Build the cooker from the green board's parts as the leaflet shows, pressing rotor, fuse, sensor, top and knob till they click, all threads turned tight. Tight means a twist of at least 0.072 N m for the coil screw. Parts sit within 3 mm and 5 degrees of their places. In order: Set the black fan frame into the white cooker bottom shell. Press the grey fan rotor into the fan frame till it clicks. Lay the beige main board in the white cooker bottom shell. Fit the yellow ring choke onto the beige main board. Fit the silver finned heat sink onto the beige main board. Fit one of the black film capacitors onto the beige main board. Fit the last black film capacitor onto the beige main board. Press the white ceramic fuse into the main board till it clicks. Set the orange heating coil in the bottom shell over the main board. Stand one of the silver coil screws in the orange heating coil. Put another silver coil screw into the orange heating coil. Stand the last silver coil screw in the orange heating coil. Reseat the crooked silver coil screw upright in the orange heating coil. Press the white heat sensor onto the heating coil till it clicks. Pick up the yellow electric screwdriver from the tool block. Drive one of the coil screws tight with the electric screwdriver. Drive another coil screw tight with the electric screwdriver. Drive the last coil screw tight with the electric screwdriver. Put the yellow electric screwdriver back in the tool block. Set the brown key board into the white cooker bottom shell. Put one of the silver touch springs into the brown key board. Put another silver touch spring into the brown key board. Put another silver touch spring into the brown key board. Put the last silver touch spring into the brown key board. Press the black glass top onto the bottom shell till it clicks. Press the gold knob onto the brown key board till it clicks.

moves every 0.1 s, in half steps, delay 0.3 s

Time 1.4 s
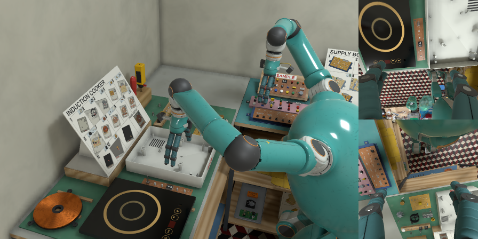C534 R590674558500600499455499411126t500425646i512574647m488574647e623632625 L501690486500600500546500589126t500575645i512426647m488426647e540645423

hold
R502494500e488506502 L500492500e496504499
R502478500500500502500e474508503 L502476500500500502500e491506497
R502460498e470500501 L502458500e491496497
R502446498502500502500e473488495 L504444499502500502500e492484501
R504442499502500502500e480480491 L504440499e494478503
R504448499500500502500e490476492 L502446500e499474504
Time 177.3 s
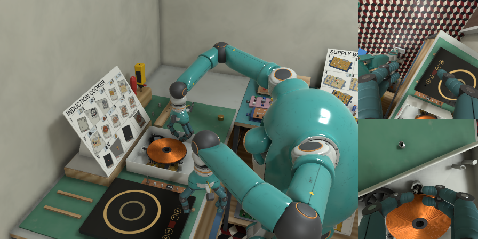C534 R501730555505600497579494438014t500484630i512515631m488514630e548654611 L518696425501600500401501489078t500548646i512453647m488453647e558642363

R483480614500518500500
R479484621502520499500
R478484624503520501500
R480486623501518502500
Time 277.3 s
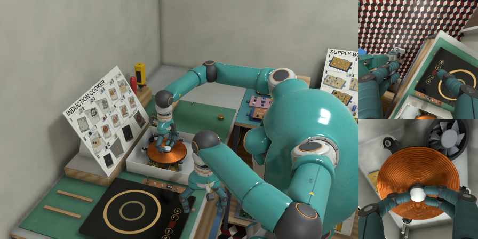C534 R487731537505600495554501584023t500478630i512517631m488519631e534670596 L518696425501600500401501489078t500548646i512453647m488453647e557642363

hold
Rt500513494i500490495m500490496
Rt500506497i500495497m500495498
Rt500499500i500501500m500501500
Rt500498500i500502500m500502500
Rt500496500i500504500m500503500
Rt500496500i500504500m500504500
Rt500499500i500504500
hold
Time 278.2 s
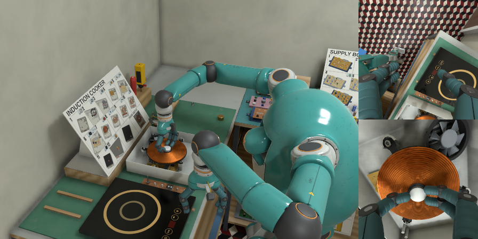C534 R487731537505600496554501584026t500476630i512519631m488520631e534670596 L518696425501600500401501489078t500548646i512453647m488453647e557642363

Rt500502500
R499494498504500505500
R498488496508500510500
R498488496508500508500
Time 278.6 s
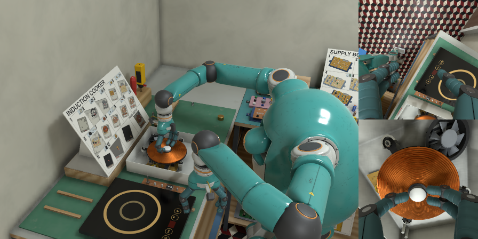C534 R487731537505600496554501584031t500475630i512523631m488523631e534670596 L518696425501600500401501489078t500548646i512453647m488453647e557642363

R500496500503500503500
R500500500
hold
Rt500502500i500498500m500498500
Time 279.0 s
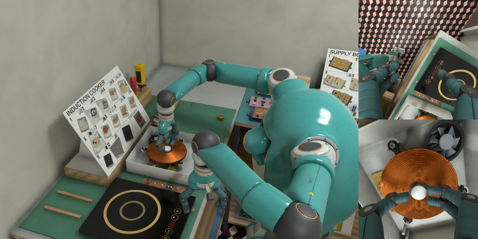C534 R487729536500600500554500584030t500476630i512523631m488523631e534668596 L518696425501600500401501489078t500548646i512453647m488453647e557642363

Rt500505500i500495500m500494500
Ri500495500
Rt500504500i500495500m500494500
Rt500503500i500495500m500494500
Ri500495500m500494500
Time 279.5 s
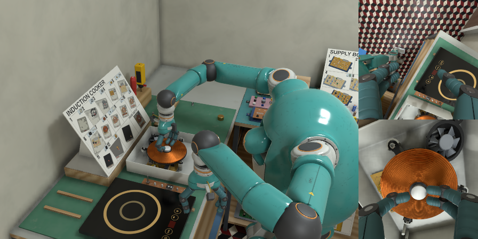C534 R487729536500600500554500584027t500478630i512521631m488521631e534668596 L518696425501600500401501489078t500548646i512453647m488453647e557642363

Rt500503500i500495500m500494500
Rt500504500i500495500m500494500
Rt500504500i500495500m500494500
Rt500504500i500495500m500494500
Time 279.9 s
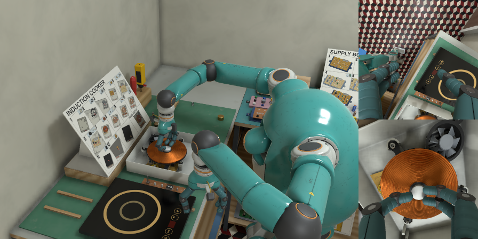C534 R487729536500600500554500584015t500482630i512515631m488513631e534668596 L518696425501600500401501489078t500548646i512453647m488453647e557642363

Rt500504500i500495500m500495500
Rt500505499i500495499m500497499
R500504500t500505499i500495500m500498499
R500510500t500505499i500497500
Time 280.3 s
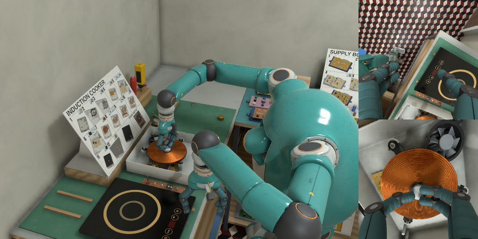C534 R487729536500600500554500584005t500486630i512510631m488507631e534668596 L518696425501600500401501489078t500548646i512453647m488453647e557642363

R500514500t500504500
R500514500t500501499i500499499m500498499
R500520500t500505496i500495497m500494497
R501526502t500509493i500491495m500491495
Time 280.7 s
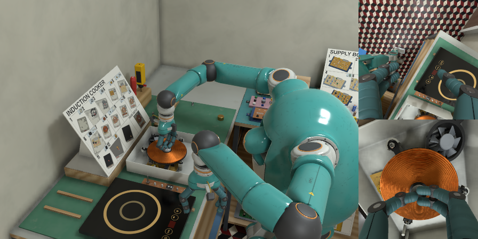C534 R487730536500600500554500584000t500492629i512504630m488504630e534669596 L518696425501600500401501489078t500548646i512453647m488453647e557642363

R501528502t500510494
R500528500
R500530500t500507497
R500530500
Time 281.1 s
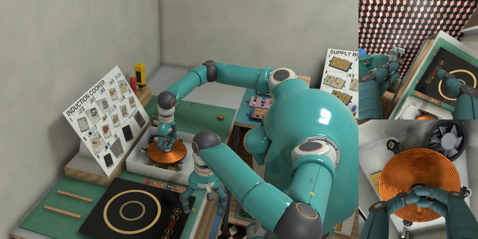C534 R487731536499600500554500584000t500495626i512501627m488501627e534669596 L518696425501600500401501489078t500548646i512453647m488453647e557642363

hold
hold
R499486503
R497446514502506499500
R490428543501530508500t500507496
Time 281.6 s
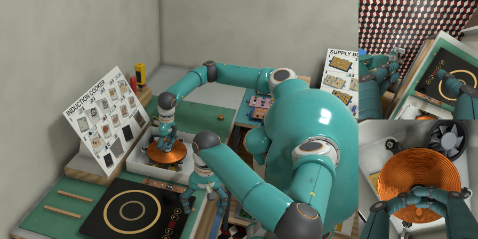C534 R487732536499600500554501584000t500496625i512501626m488501626e534670596 L518696425501600500401501489078t500548646i512453647m488453647e557643363

R489444576500560515500t500508495i500494497m500494497
R484468602499578518500
R478478613497584519500
R474482615493584520500t500507496m500495497
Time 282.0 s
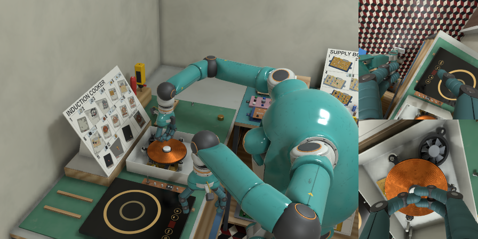C534 R485721545494600501571504570000t500496627i512501628m488501628e538664602 L518696425501600500401501489078t500548646i512453647m488453647e557642363

R476482614492582523500i500495497
R477482611490580524500
R480482606488576522500t500503498i500498499m500498499
R483486589487564521500t500500499i500501500m500501500
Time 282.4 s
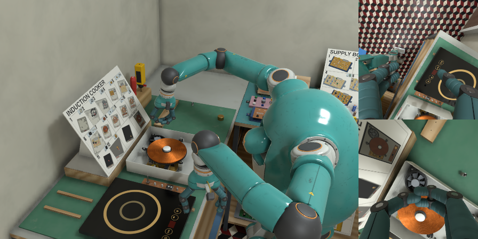C534 R480717567482598504596516523000t500496627i512501628m488501628e547661612 L518696425501600500401501489078t500548646i512453647m488453647e558642363

R486490569489550515500t500497501i500503501m500503501
R491494545493532509500i500502501m500502501
R496498526496518506500
R498500510499508503500
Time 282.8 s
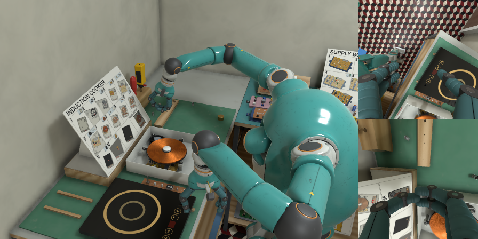C534 R476713588470595508590531471000t500495628i512502629m488502629e558659620 L518696425501600500401501489078t500548646i512453647m488453647e558642363

R499500503
hold
Rt500501500
Rt500501501i500499501m500500501
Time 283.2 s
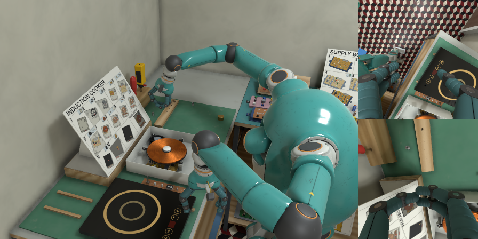C534 R474712593468594509585533459000t500493628i512503630m488503629e561659622 L518696425501600500401501489078t500548646i512453647m488453647e557642363

Rt500494507i500507507m500507507
Rt500473518i500529518m500529518
Rt500448519i500547519m500554519
Rt500441510i500558510m500555511
Rt500459501i500540502m500544500
Rt500479497i500524497m500525496
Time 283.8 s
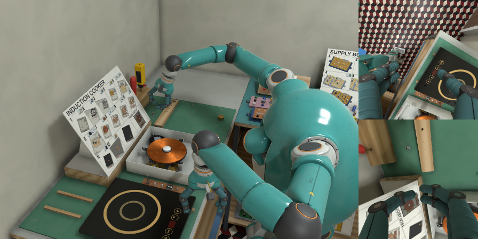C534 R474712593468594509585533459040t500470645i512527647m488528647e561659622 L518696425501600500401501489078t500548646i512453647m488453647e557642363

Rt500490497i500514497
hold
Rt500497499
R500498504499504503500t500504500i500497499m500497499
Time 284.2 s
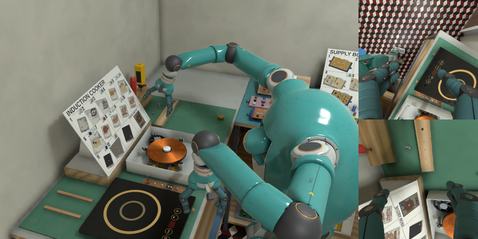C534 R474712593468594509585533459123t500429647i512567649m488571648e561659622 L518696425501600500401501489078t500548646i512453647m488453647e557642363

R496492526494518507500t500513500i500488500m500489500
R489482552490534513500m500489500
R484474576484550520500t500510499i500490499m500489499e530484514
R482468592480562524500t500507499i500490499m500489499e532482515
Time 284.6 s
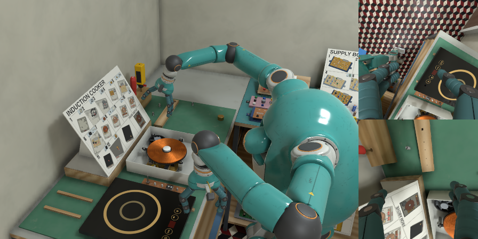C534 R474712594467594509583534457126t500428646i512571647m488571647e561658622 L518696425501600500401501489078t500548646i512453647m488453647e557642363

R481466599474566526500t500505500i500489500m500489500
R480468602472566527500t500505500i500488500m500488500
R479462604471566529500t500506500i500488500m500487500
R478464603469564530500t500507500i500488500m500489500
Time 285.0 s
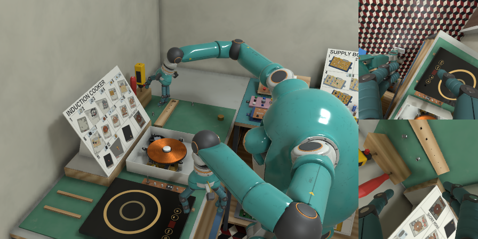C534 R470705614456589513549535420095t500442645i512555646m488554646e568655625 L518696425501600500401501489078t500548646i512453647m488453647e557643363

R480466597469560528500t500508500i500495500m500495500
R481468590470554528500t500509500i500496500m500496500
R486474575475544523500t500509500i500498500m500498500
R489482557479534517500t500499500i500497500m500497500
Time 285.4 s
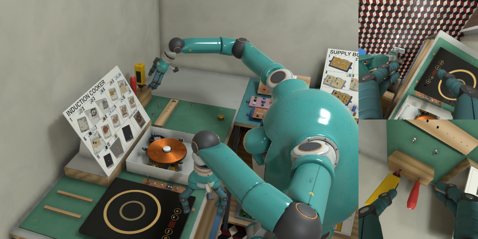C534 R466699633447583516505522403077t500448645i512543647m488543646e572655627 L518696425501600500401501489078t500548646i512453647m488453647e557642363

R492488534488522512500t500506500i500491499m500491499
R496494517494512507500t500501500i500499500m500499500
R499498507497506503500t500512499i500494499m500494499
R499498503t500502500i500504501m500504501
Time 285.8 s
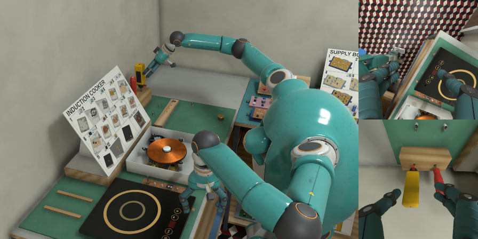C534 R462693648440578519472503404068t500455646i512540647m488540646e572655627 L518696425501600500401501489078t500548646i512453647m488453647e557642363

R498500501i500503500
R498500501
Rt500498500i500502500m500502500
hold
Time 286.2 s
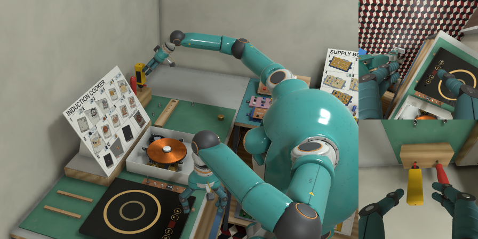C534 R462693649439577520469500405060t500461645i512538647m488538647e572656627 L518696425501600500401501489078t500548646i512453647m488453647e557642363

hold
R488512512499496498500
R473524522498494496500
R469530524498494496500
R472528521499496498500
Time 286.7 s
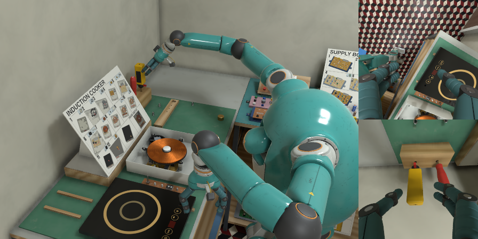C534 R462693650439577520469500405064t500459645i512540647m488540647e572656627 L518696425501600500401501489078t500548646i512453647m488453647e557642363

R476524515
R480524509
R483524505
R484520504
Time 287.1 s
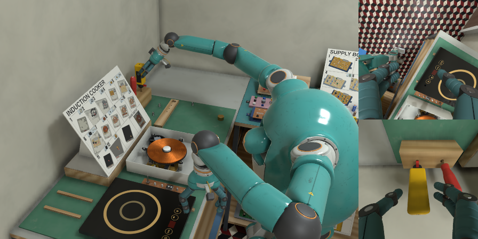C534 R455700654440578516473499404064t500459645i512540647m488540647e561661622 L518696425501600500401501489078t500548646i512453647m488453647e557643363

R491512504
hold
hold
hold
